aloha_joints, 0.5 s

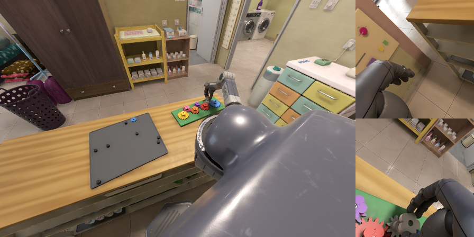R joints 86 61 -44 49 51 -64 -23, 371 -747 876, 0 0 -100, 84 -55 0, 28, tips 14 22 125, 24 65 126, 6 65 125, -10 43 56, -22 42 51. L joints 107 4 -61 126 12 -92 -10, 331 409 875, 0 0 -100, -87 -50 0, 96, tips 15 12 123, 21 -106 124, 4 -106 125, -13 -107 122, -28 -104 102. Torso joints 561. Base. Head -50 48. Camera 83 -62 1421, 43 -51 -74, -76 -65 0
[1.860, 0.067, -1.066, 2.207, 0.206, -1.603, -0.177, 1.00, 0.015, 0.012, 0.123, 0.021, -0.106, 0.124, 0.004, -0.106, 0.125, -0.013, -0.107, 0.122, -0.028, -0.104, 0.102, 1.497, 1.063, -0.761, 0.848, 0.897, -1.123, -0.405, 0.29, 0.014, 0.022, 0.125, 0.024, 0.065, 0.126, 0.006, 0.065, 0.125, -0.010, 0.043, 0.056, -0.022, 0.042, 0.051, 0.561, 0.000, 0.000, 0.000, -0.865, 0.835]

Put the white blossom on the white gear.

[1.860, 0.067, -1.066, 2.207, 0.206, -1.603, -0.177, 1.00, 0.015, 0.012, 0.123, 0.021, -0.106, 0.124, 0.004, -0.106, 0.125, -0.013, -0.107, 0.122, -0.028, -0.104, 0.102, 1.501, 1.054, -0.764, 0.866, 0.890, -1.126, -0.396, 0.14, 0.015, 0.039, 0.122, 0.023, 0.057, 0.123, 0.006, 0.058, 0.122, -0.010, 0.042, 0.056, -0.021, 0.041, 0.052, 0.561, 0.000, 0.000, 0.000, -0.865, 0.835]
